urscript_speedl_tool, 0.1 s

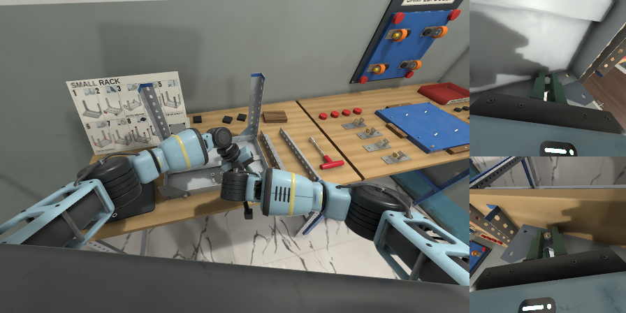R 68 553 345, 33 79 52, -85 48 -19, 18. L 64 553 377, 56 80 -21, 83 -54 17, 12. Base. Head 5 49. Camera 576, 0 75 66, 100 0 0

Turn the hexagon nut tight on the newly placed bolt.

speedl(in_tool([0.001, 0.000, 0.007, -0.65, 0.02, 0.30]), a=5) # right
rq_move(255) # right
speedl(in_tool([0.000, 0.000, 0.000, 0.00, 0.00, 0.00]), a=5) # left
rq_move(249) # left
set_base([0.000, 0.000, 0.00])
set_head([0.00, 0.00])
